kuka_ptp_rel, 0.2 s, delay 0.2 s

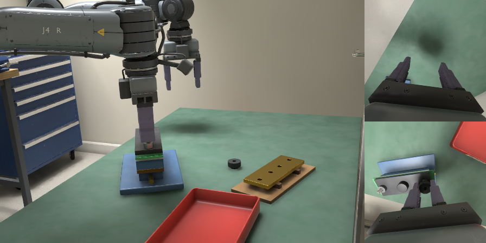R joints -16 5 -14 106 -69 -89 -98, 260 -117 977, 0 0 -100, 3 -100 0, 27. L joints -7 -4 8 102 -43 -95 -55, 374 220 1002, 0 0 -100, 100 0 0, 72. Torso joints 712. Base. Camera 258 -910 1237, 9 95 -29, 99 -11 -6

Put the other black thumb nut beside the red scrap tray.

R: PTP_REL {A1 -0.02, A2 -0.31, A3 0.34, A4 0.02, A5 -0.71, A6 -0.20, A7 -6.77}
R: GRIP(0.0)
